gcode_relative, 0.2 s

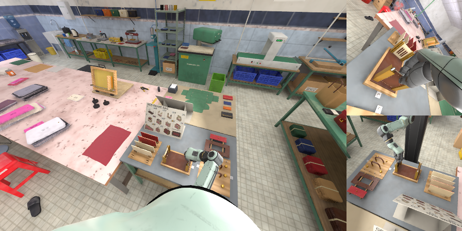R 508 64 134, 22 9 -97, 5 99 10, 0, tips 20 46 150, 32 63 151, 8 66 150, -13 52 67. Base. Head 23 46. Camera 104 31 1009, 64 27 -72, 39 -92 0

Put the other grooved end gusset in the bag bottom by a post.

G91 G1 X0.0 Y-0.1 Z-5.3 A0.0 B0.0 C0.0 S0.5
